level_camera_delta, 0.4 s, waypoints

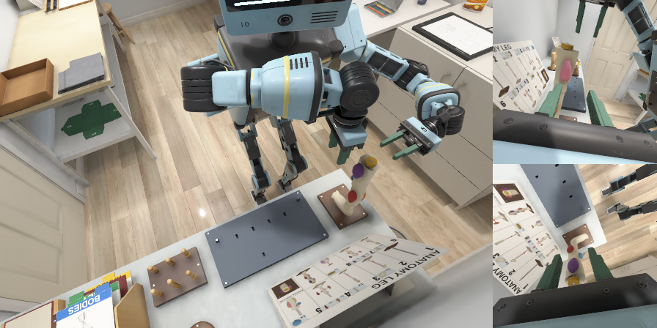R 178 553 406, 0 100 0, -18 0 98, 46. L 367 655 476, -91 10 -40, -40 1 92, 45. Base. Camera 907, -9 82 57, 99 11 0

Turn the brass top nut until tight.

done
